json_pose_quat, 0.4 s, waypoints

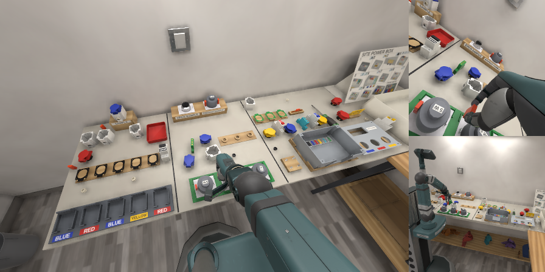R 56 405 133, -9 1 -100, 15 99 0, 6, tips 15 32 124, 16 61 126, 7 44 67. Base. Head 76 55. Camera -42 243 633, 14 56 -82, 97 -24 0
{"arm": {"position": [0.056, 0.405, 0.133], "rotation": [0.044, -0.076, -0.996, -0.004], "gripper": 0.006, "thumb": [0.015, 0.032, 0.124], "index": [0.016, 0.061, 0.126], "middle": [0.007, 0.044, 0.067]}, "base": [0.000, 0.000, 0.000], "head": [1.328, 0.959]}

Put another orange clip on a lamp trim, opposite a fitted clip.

{"arm": {"position": [0.056, 0.406, 0.133], "rotation": [0.044, -0.082, -0.996, -0.003], "gripper": 0.000, "thumb": [0.016, 0.037, 0.123], "index": [0.016, 0.056, 0.124]}, "base": [0.032, 0.000, 0.001], "head": [1.318, 0.957]}
